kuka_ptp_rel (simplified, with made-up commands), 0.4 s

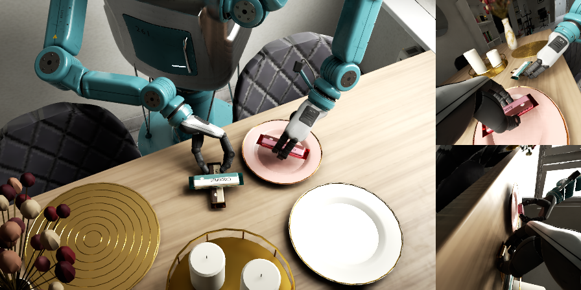R joints 79 -8 -86 90 -143 41 155, 438 275 18, 59 39 -70, -46 88 11, 26, tips 14 27 124, 21 68 125, 4 67 124. L joints 27 137 -69 136 -121 -22 -124, 328 405 47, 2 -34 -94, -100 2 -4, 28, tips 15 -26 124, 21 -69 125, 4 -70 125. Torso joints 149. Camera 1037 537 984, -55 -23 -80, -39 92 0

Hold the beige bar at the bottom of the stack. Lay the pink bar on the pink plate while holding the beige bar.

R: GRIP(11.0)
L: PTP_REL {A1 0.09, A2 -0.59, A3 -0.23, A4 -0.16, A5 -0.10, A6 0.28, A7 -0.40}
L: GRIP(13.1)
